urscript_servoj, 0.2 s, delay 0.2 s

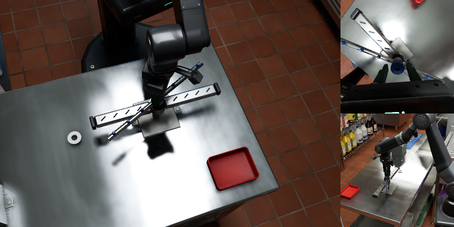R joints 16 39 83 0 58 122, 532 -206 151, 0 0 -100, 66 -75 0, 50. Torso joints 479. Camera 894 -469 985, -32 28 -90, 52 85 8
servoj([0.2826, 0.6729, 1.4516, -0.0038, 1.0153, 2.1379])
rq_move(138)
set_torso([0.479])

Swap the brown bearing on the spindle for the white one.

servoj([0.2834, 0.6739, 1.4494, -0.0030, 1.0203, 2.1366])
rq_move(255)
